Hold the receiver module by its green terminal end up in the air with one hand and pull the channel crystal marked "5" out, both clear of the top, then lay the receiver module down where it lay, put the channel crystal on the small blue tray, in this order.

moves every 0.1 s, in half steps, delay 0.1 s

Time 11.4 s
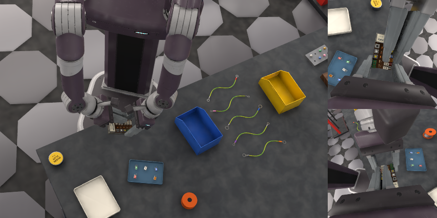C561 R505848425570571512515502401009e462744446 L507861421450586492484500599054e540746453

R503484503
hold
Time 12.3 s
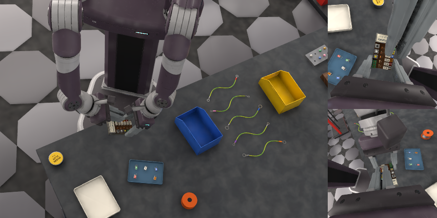C561 R501845424570571512515502401009e459741447 L507862421453588490478499598054e539747453

R415486488 L495524506506468487500
R421488490 L495522506504466488500
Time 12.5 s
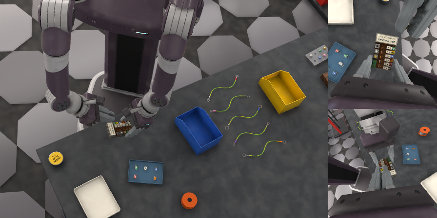C561 R489843422570571511515501401009e450741447 L506866422460591487464498593054e536748454

R443492495 L498518506503470490500
R465494495 L501516506505476491500
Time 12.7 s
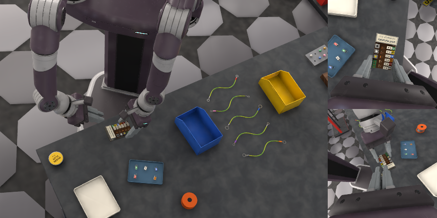C561 R483842421570570511515501401009e447740447 L506868422464592484455498589054e535749455

R478496495 L501516506505478491500
R487498500 L498520506505472491500
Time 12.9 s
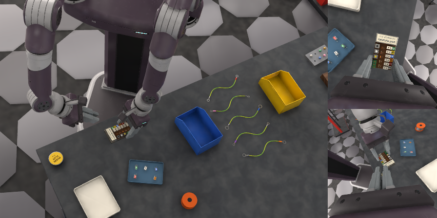C561 R480842421570571512515502401009e445741448 L506870422469593483447498585054e533750456

R495498503 L498522506503468490500
L498524509503472490500
